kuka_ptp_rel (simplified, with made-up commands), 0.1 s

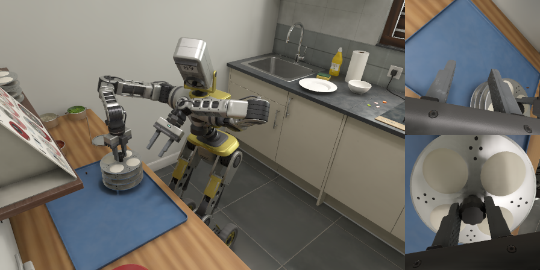R joints 108 30 -101 94 -74 88 151, 456 -108 155, 0 0 -100, -100 -2 0, 33. L joints 136 40 -110 129 75 -70 -69, 443 103 271, 74 -9 -67, 17 -94 31, 46. Torso joints 295. Base. Camera 1098 818 931, -68 -51 -52, -61 79 3

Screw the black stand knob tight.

R: GRIP(22.5)
